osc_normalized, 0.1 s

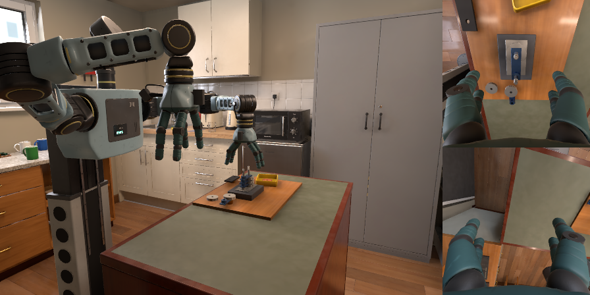R 481 -338 1144, 0 0 -100, 0 100 0, 112, tips 19 -66 131, 19 66 131, -19 66 131, -19 -66 131. L 522 152 1004, 0 0 -100, 98 -22 0, 112, tips 19 66 131, 19 -66 131, -19 -66 131, -19 66 131. Base. Camera 730 -905 1253, -27 95 -18, 96 27 -1

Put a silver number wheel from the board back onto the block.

[0.000, 0.000, 0.000, 0.000, 0.000, 0.000, -1.00, 0.000, 0.000, 0.000, 0.000, 0.000, 0.000, 0.000, 0.000, 0.000, 0.000, 0.000, 0.000, -0.041, -0.028, 0.038, 0.000, 0.000, 0.000, -0.62, 0.000, 0.000, 0.000, 0.000, 0.000, 0.000, 0.000, 0.000, 0.000, 0.000, 0.000, 0.000, 0.000, 0.000, 0.000]
